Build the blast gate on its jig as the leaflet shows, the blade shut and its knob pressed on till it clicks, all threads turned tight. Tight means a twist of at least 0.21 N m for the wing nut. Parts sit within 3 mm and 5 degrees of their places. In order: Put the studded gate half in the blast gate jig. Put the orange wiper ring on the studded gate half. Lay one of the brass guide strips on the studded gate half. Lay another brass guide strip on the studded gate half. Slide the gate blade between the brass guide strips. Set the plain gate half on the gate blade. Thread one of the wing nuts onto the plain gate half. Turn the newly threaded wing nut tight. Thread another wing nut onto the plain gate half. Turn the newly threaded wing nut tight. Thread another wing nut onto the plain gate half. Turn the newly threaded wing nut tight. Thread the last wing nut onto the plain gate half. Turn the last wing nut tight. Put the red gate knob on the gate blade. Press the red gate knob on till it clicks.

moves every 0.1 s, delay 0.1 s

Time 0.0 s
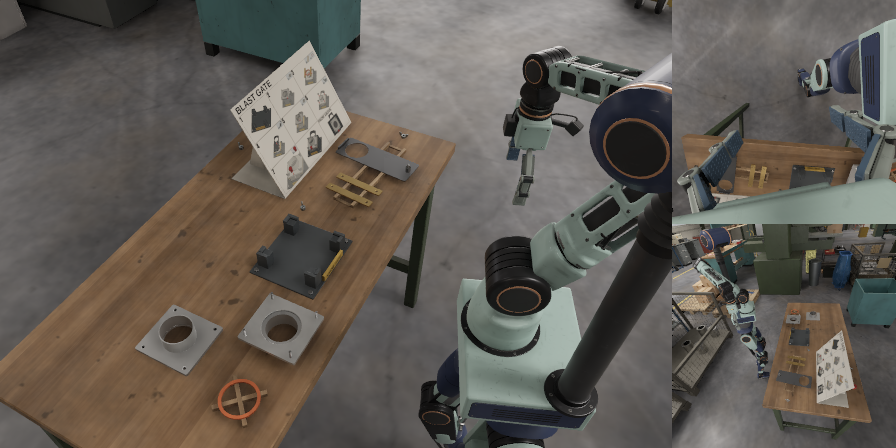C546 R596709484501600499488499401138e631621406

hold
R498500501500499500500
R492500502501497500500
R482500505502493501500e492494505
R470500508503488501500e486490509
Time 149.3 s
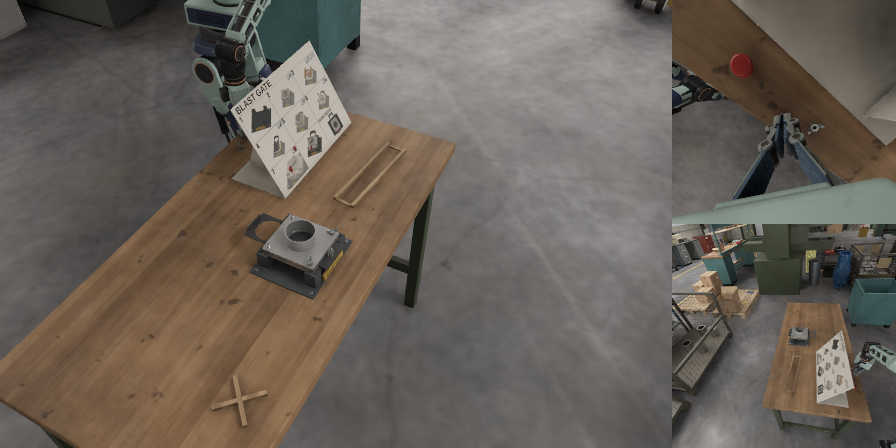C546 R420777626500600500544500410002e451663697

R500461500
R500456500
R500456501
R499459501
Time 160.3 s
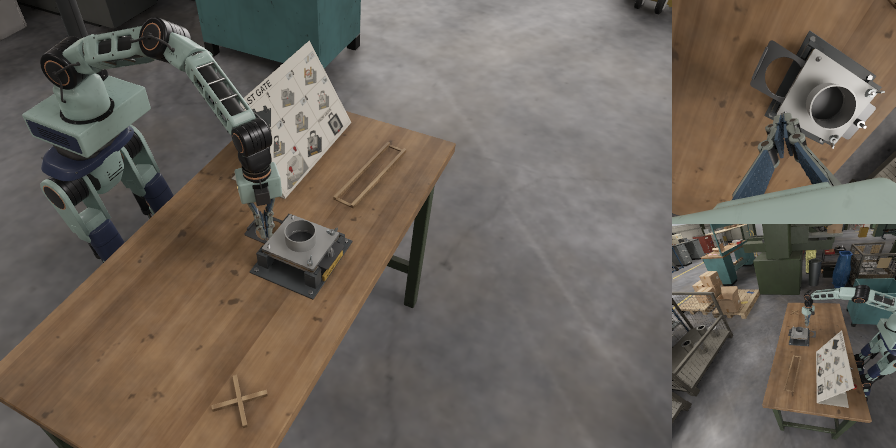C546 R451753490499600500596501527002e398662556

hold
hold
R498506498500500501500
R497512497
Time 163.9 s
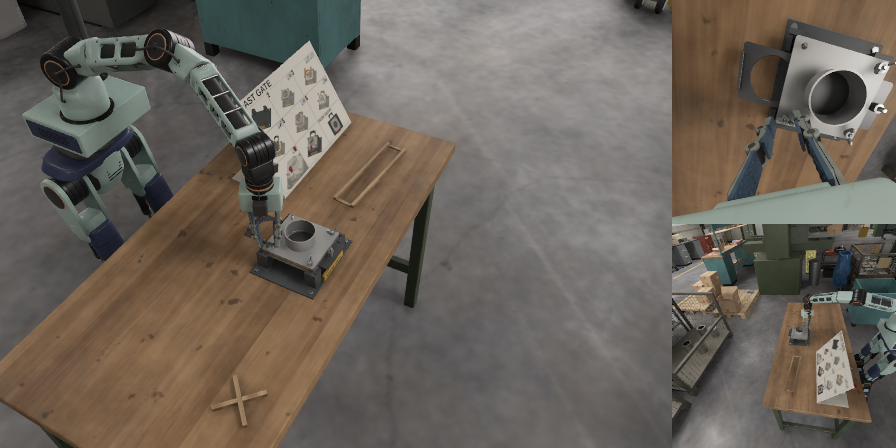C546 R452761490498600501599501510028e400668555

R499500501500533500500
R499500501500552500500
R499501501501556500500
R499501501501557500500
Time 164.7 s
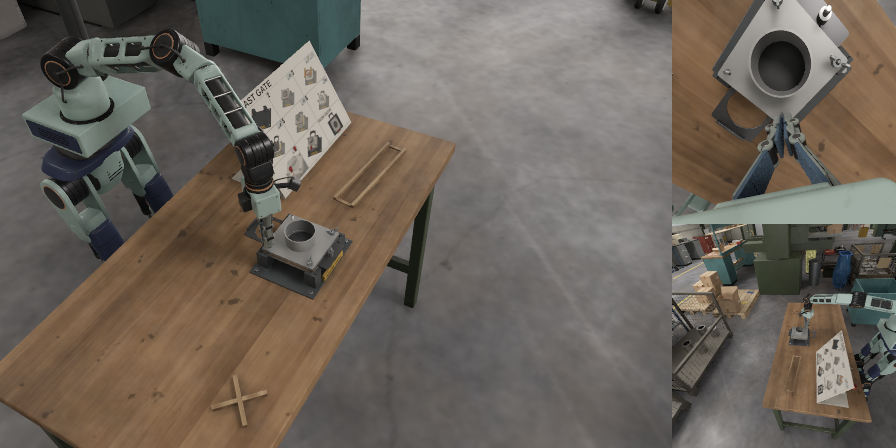C546 R452761489499600501537501407002e402670558

R499501501501557500500
R499501501500556500500
R499501501500550500500
R500501501500531500500
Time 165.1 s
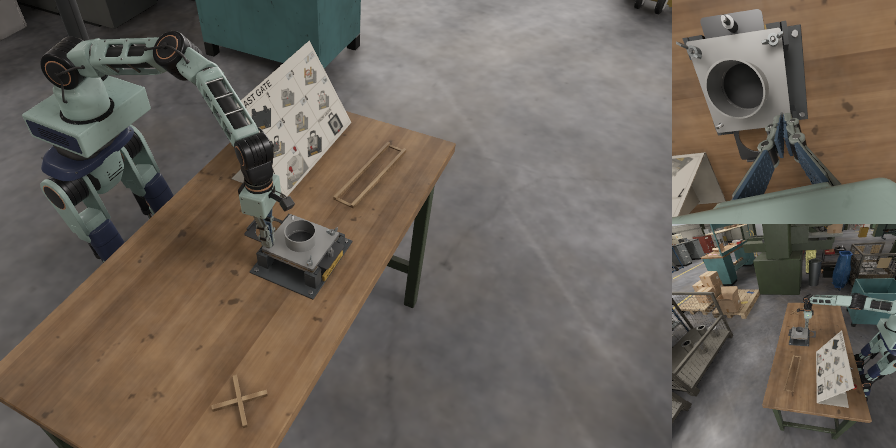C546 R452761489500600501464501407002e403673559

R500501501501511500500
hold
R499501501500500500500
hold
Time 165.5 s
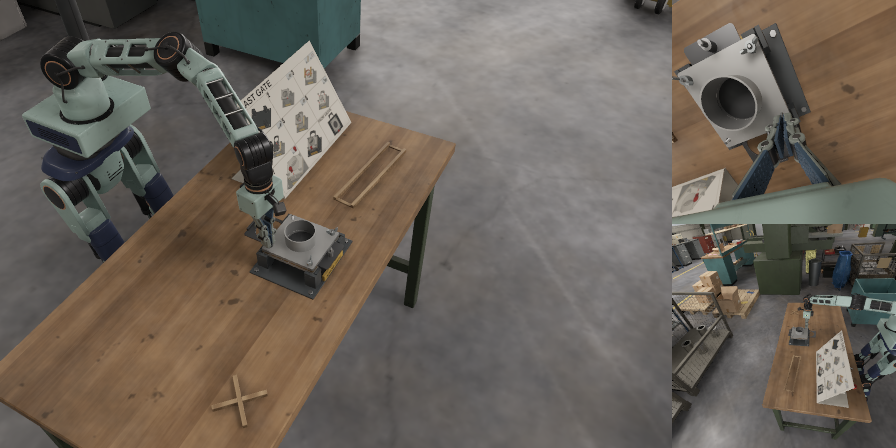C546 R452761489500600501440501420002e403674560

hold
R500501501500477500537
R500501501500453501500
R500501501500444500500
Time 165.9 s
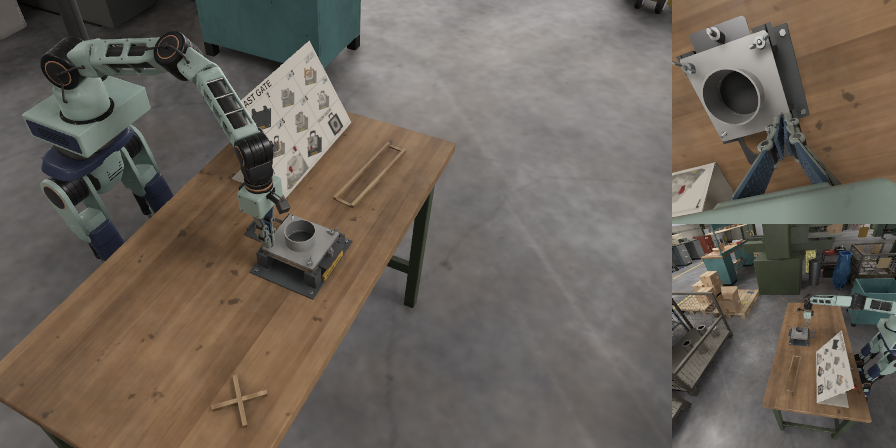C546 R452761489499600501459501409006e403673560

R500501499500444500500
R500501499500444500500
R500499500500445500500
R500499500500445500500e498497498
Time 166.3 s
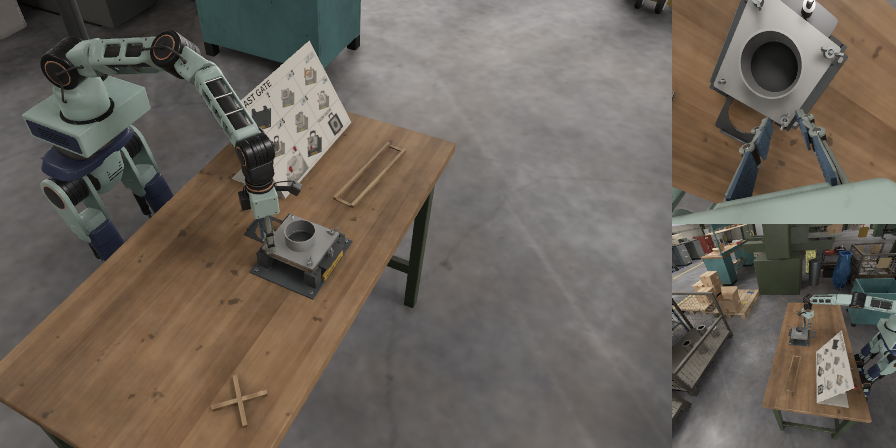C546 R452761490498600501542502409043e402671558

R500499499500446500500
R500500499500445500500
R500500499500445499460
R500500500500446500460
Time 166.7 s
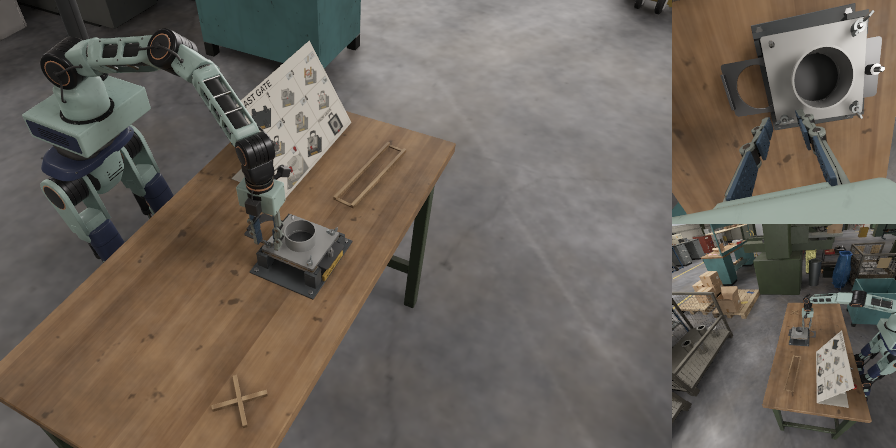C546 R452761490498600501595502470043e401669557

R500499500500452500460
R500500500500491500463
R499500500500533500500
R500500500500553500500
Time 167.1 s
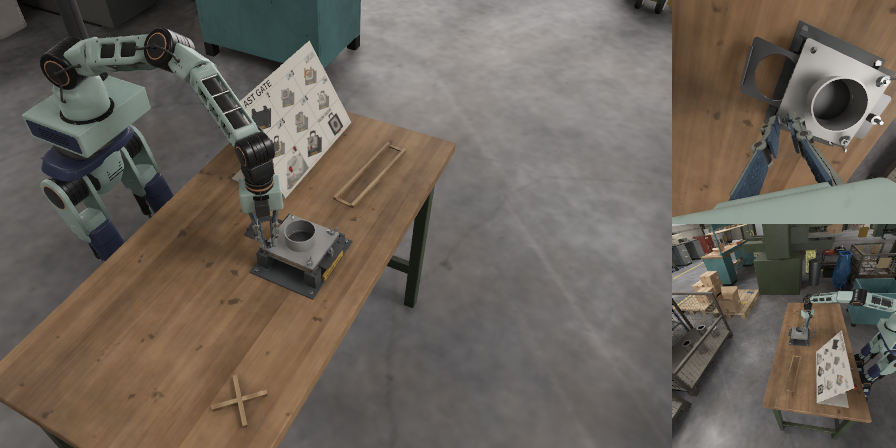C546 R452761490499600501600501506010e400667555

R499501500500556500500
R499501500500556500500
R499501501501555500500
R499501501501556500500
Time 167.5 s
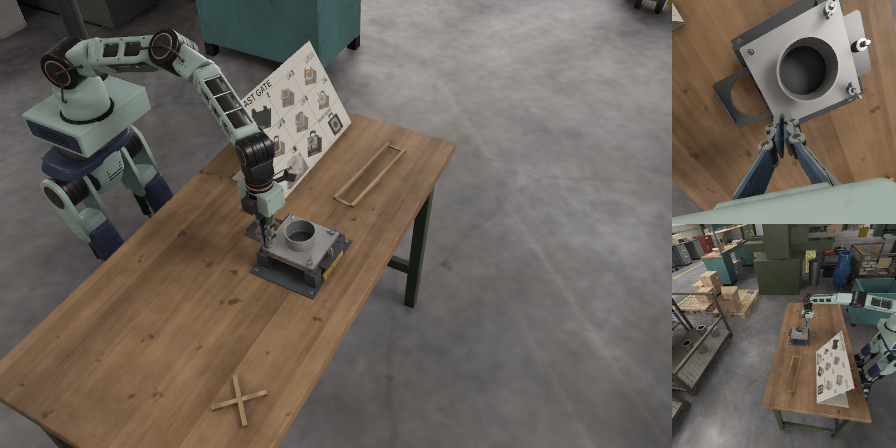C546 R452761489499600501571501430002e401670558

R499501501501556500500
R499501501501555500500
R499501501501556500500
R499501501501555500500
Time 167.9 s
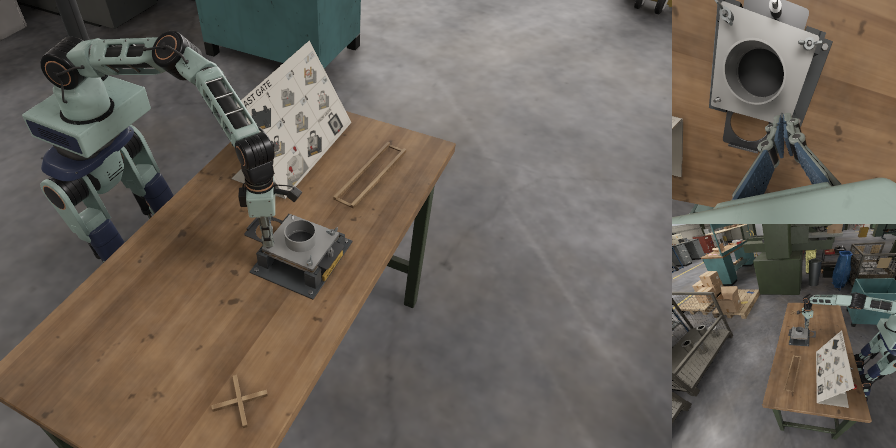C546 R452761489499600501506501400002e402672559

R499501502500549500537
R499501502500510500500
R499501501500468500500
R500501499500448500500
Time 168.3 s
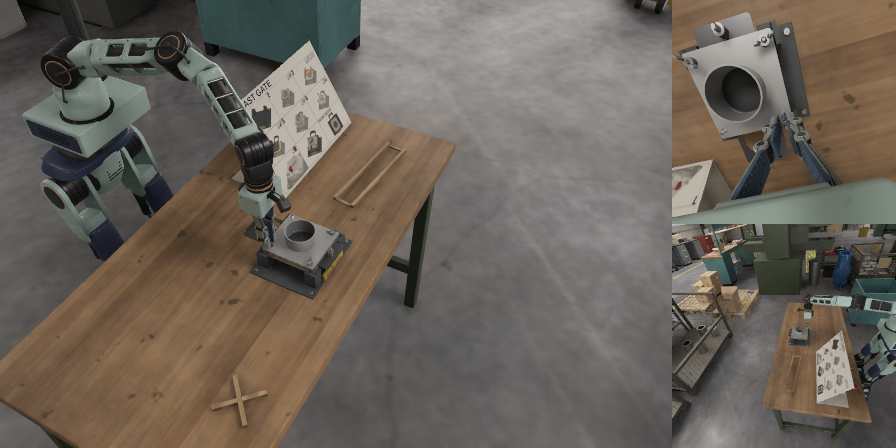C546 R452761490500600501461501408018e403673560

R500501499500445500500
R500499500500446500500
R500499500500444500500
R500500500500445500500
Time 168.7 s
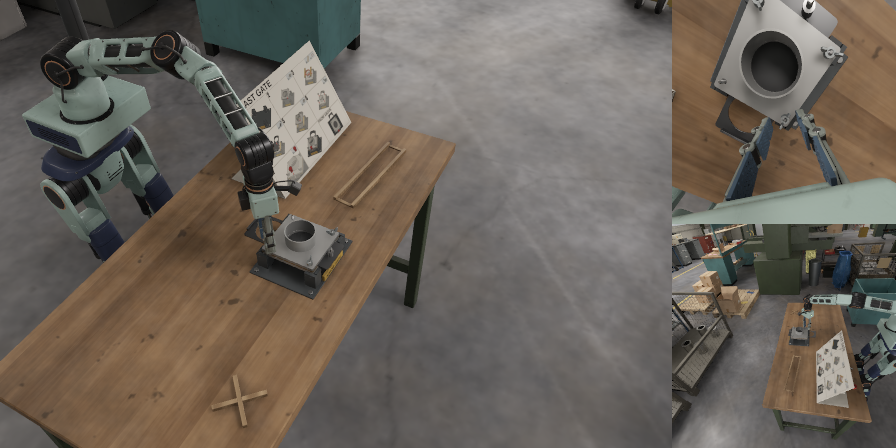C546 R452761490499600501542502409043e402672558

R500500500500445500500
R500499500500444500500
R500500500500445500460
R500500500500445499460
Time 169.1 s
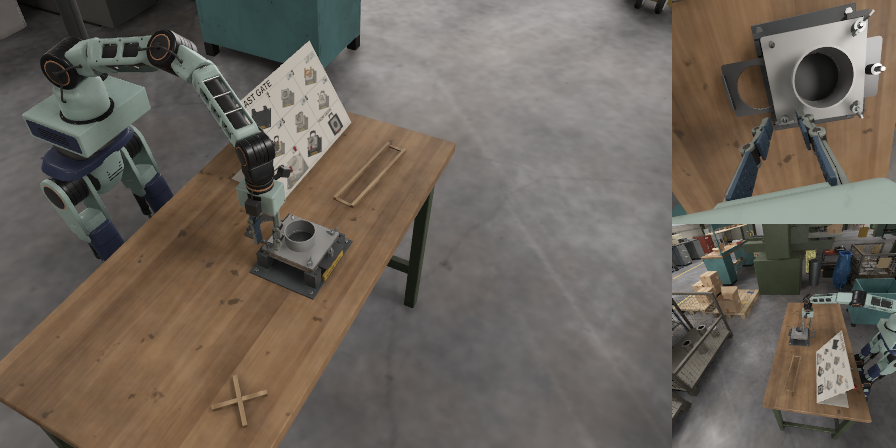C546 R452761490498600501595502470043e401669556

R500499499500452499460
R500499500500491500500
R500500500500533501500
R500500501500552501500
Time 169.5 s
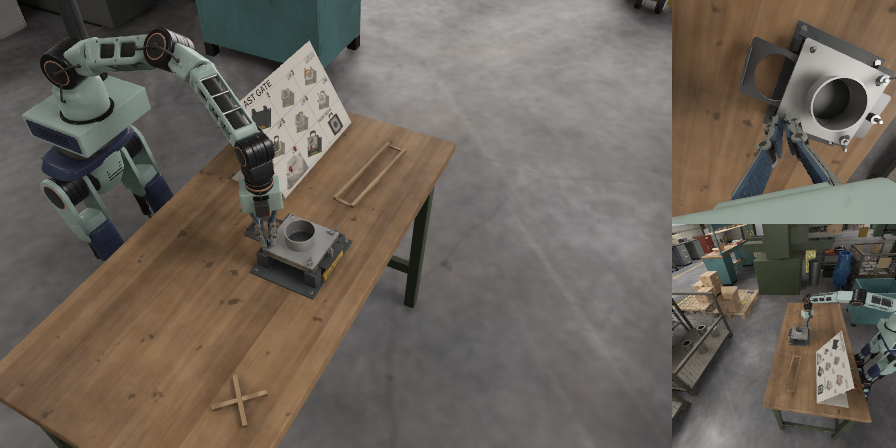C546 R452761489499600501599501513007e399667555

R499500501500555500500
R499500501500556500500
R499500501500555500500
R499500501500555500500
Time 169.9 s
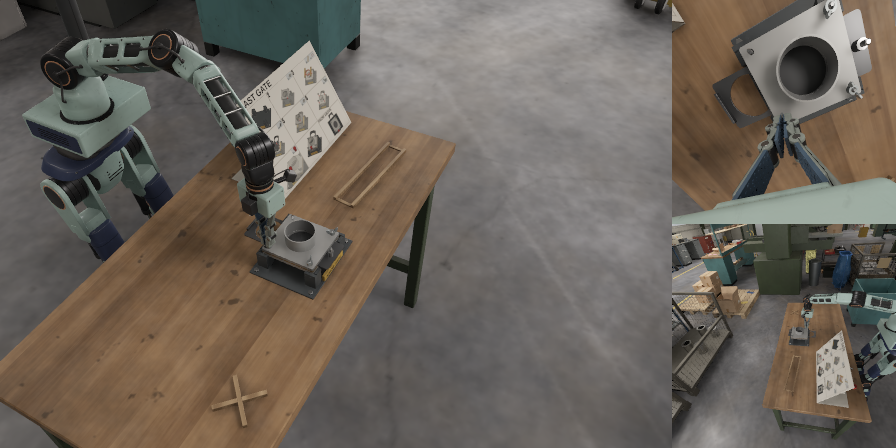C546 R452761489499600501578502437002e401670557

R499500501501555500500
R499501501501555500500
R499501501501556500500
R499501502500555500500
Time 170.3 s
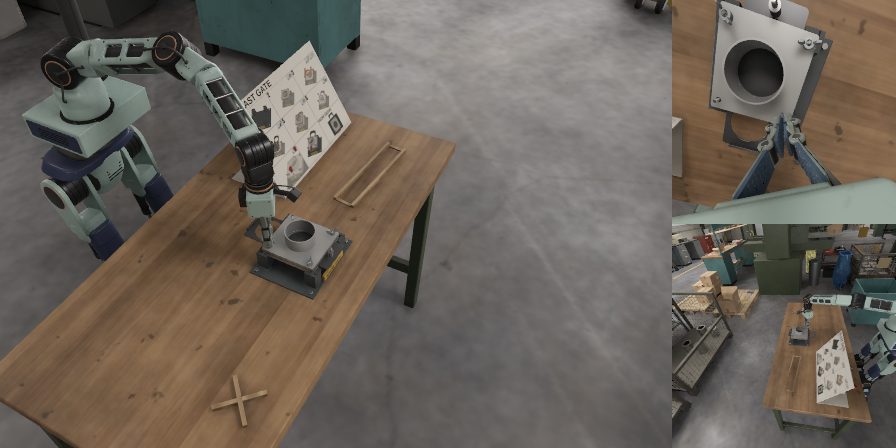C546 R452761489499600501495501400002e402672559

R499501502500551501500
R499501502501532500500
R499501502501512500500
hold
